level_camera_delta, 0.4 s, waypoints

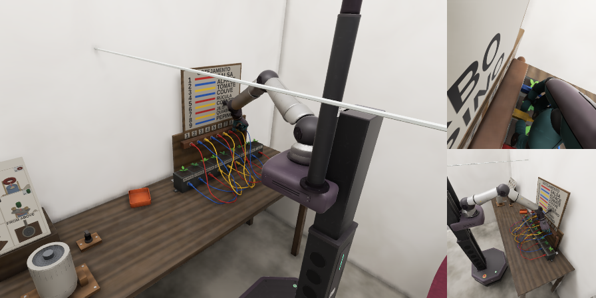R 104 629 1590, -22 96 15, 76 7 64, 6, tips 17 32 106, 18 62 108, 7 45 62, -10 43 56, -22 42 51. Base. Camera 834, 1 43 90, 100 -3 0

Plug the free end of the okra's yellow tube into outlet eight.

R507481492500500500506t501494501i499503499m500498509r500498506l501498506 B500500500
